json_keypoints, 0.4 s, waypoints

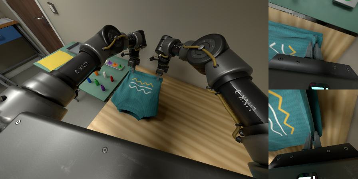R 637 -39 899, -10 2 -100, 98 -18 -10, 7. L 669 167 895, -10 2 -99, 98 -17 -10, 7. Base. Head 14 54. Camera 121 18 1429, 56 14 -81, 25 -97 0
{"right": {"points": [648.6, -40.9, 1018.1, 623.5, -36.5, 900.1, 650.0, -41.3, 897.4]}, "left": {"points": [681.4, 164.9, 1014.2, 682.4, 165.0, 893.4, 655.9, 169.6, 896.2]}, "base": [0.0, 0.0, 0.000], "head": [0.251, 0.950]}

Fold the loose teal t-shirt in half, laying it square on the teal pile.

{"right": {"points": [648.8, -40.9, 1018.1, 605.1, -33.1, 901.9, 668.8, -44.6, 895.4]}, "left": {"points": [681.8, 163.7, 1014.0, 701.4, 160.5, 891.2, 637.7, 171.6, 898.0]}}
